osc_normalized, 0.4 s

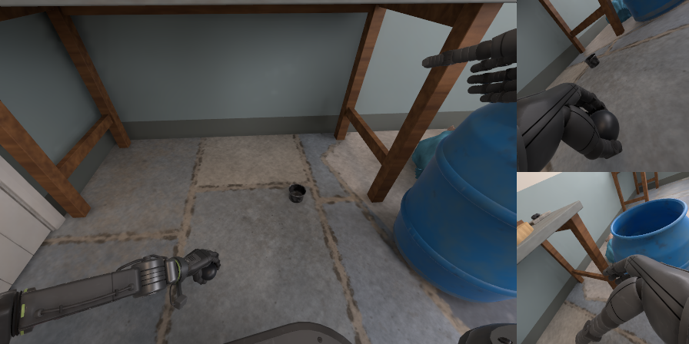R 360 -341 648, 87 15 -46, 6 -97 -21, 81, tips 13 -10 103, 18 89 104, 3 90 105, -11 90 102, -24 88 86. L 429 50 81, -1 -21 -98, -62 77 -16, 38, tips 13 -10 104, 18 -59 105, 3 -63 105, -11 -61 102, -23 -56 92. Base. Head -14 43. Camera 133 -20 741, 71 -18 -68, -24 -97 0

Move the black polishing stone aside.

[0.000, 0.000, 0.000, 0.000, 0.000, 0.000, -1.00, 0.000, 0.000, 0.000, 0.000, 0.000, 0.000, 0.000, 0.000, 0.000, 0.000, 0.000, 0.000, 0.000, 0.000, 0.000, 0.124, 0.533, -0.002, 0.000, 0.000, 0.000, 0.42, 0.000, 0.000, 0.000, 0.000, 0.000, 0.000, 0.000, 0.000, 0.000, 0.000, 0.000, 0.000, 0.000, 0.000, 0.000, 0.000, 0.000, 0.000, 0.000, 0.000]
